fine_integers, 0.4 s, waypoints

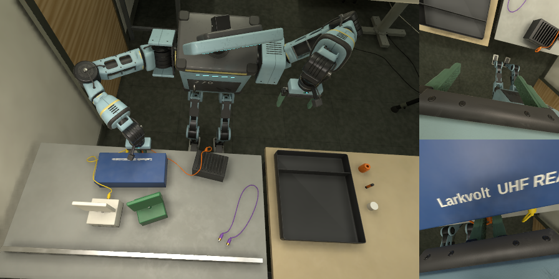R 431 -335 52, 1 1 -100, 6 -100 -1, 13. L 351 306 433, 0 0 -100, 0 -100 0, 110. Base. Camera 913 -42 1234, -44 3 -90, -4 100 5
43139,-33510,5168,-31324,-943,-91,1284,35087,30567,43319,31407,20,17,11000,0,0,0

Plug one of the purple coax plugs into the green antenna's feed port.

43035,-33547,5262,-31332,-937,-71,2584,35091,30556,43304,31408,20,19,11000,-5,-7,1
